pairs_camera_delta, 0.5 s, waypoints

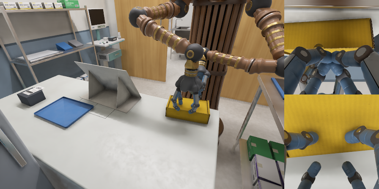R 235 64 769, 0 89 45, 32 43 -84, 70, tips 0 -46 179, 46 -1 179, 0 44 179, -45 0 179. L 322 -10 871, -30 92 -25, 86 38 35, 1, tips 0 10 174, 9 0 174, 1 -11 173, -8 -1 173. Base. Camera 549, -4 -86 -52

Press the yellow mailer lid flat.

R: position x=-19 y=+14 z=-11 rotation rx=-0.3 ry=+5.7 rz=+4.0 grip=+1 thumb thumb_x=+0 thumb_y=+0 thumb_z=+1 index index_x=-1 index_y=+1 index_z=+1 middle middle_x=+0 middle_y=+0 middle_z=+0 ring ring_x=+0 ring_y=+0 ring_z=+0 | L: position x=+0 y=+1 z=+0 grip=+12 thumb thumb_x=+0 thumb_y=+7 thumb_z=+3 index index_x=+7 index_y=+1 index_z=+3 middle middle_x=-3 middle_y=-6 middle_z=+3 ring ring_x=-7 ring_y=+2 ring_z=+4 | base forward=+0 left=+0 turn_left=+0.0
